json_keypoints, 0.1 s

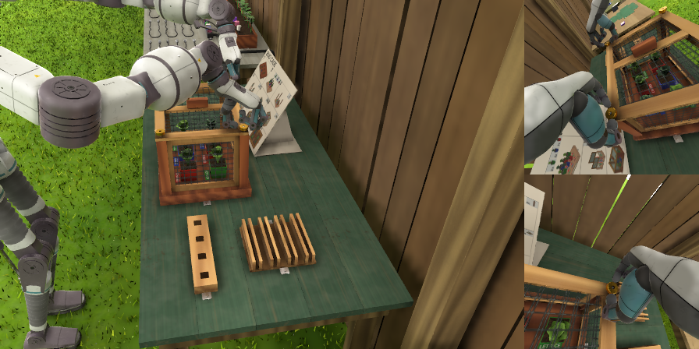R 786 -186 250, -2 -1 -100, 95 -31 -1, 19, tips 24 30 133, 25 84 135, 9 55 81. L 792 171 251, -1 1 -100, -25 97 1, 19, tips 24 -30 133, 26 -84 135, 9 -55 83. Base. Camera 576 -1374 939, 18 80 -58, 98 -20 3
{"right": {"points": [788.2, -185.0, 370.2, 767.8, -179.8, 250.4, 804.9, -191.9, 250.0], "thumb": [23.9, 30.0, 132.7], "index": [25.4, 84.0, 135.1], "middle": [8.9, 55.0, 80.9]}, "left": {"points": [792.7, 169.8, 371.3, 787.1, 190.3, 251.6, 796.8, 152.4, 251.0], "thumb": [24.3, -30.2, 133.1], "index": [25.7, -84.2, 135.1], "middle": [8.8, -55.2, 82.8]}, "base": [0.0, 0.0, 0.000]}

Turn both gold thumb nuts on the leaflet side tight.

{"right": {"points": [788.7, -187.5, 370.2, 768.7, -186.8, 250.3, 806.9, -185.2, 250.1], "thumb": [23.9, 31.6, 132.7], "index": [25.1, 84.2, 135.1], "middle": [8.9, 55.0, 87.9]}, "left": {"points": [791.0, 172.0, 370.3, 781.6, 188.1, 250.2, 801.9, 155.9, 250.4], "thumb": [24.4, -31.5, 133.2], "index": [25.9, -84.7, 135.3], "middle": [8.8, -55.2, 89.8]}}
